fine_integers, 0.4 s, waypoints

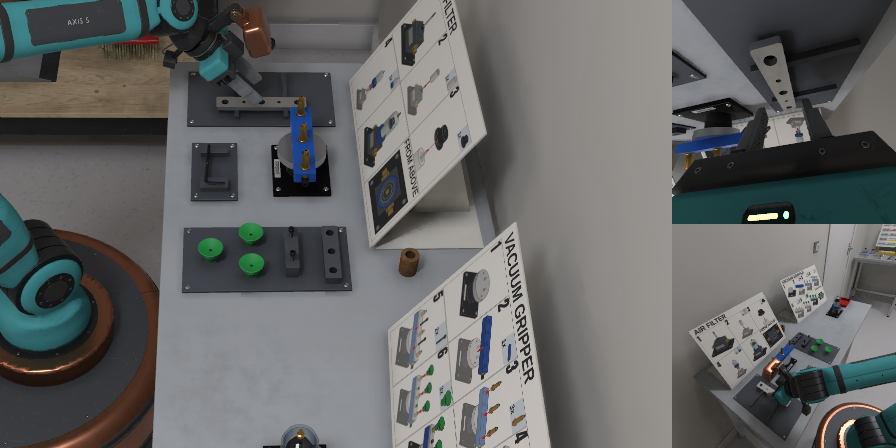R 472 169 60, 66 -4 -75, 6 100 -1, 48. Camera 343 -1339 1370, 13 66 -74, 99 -12 7
47182,16901,6037,697,24196,-345,4757

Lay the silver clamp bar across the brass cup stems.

48668,17009,2909,640,24278,-218,4757
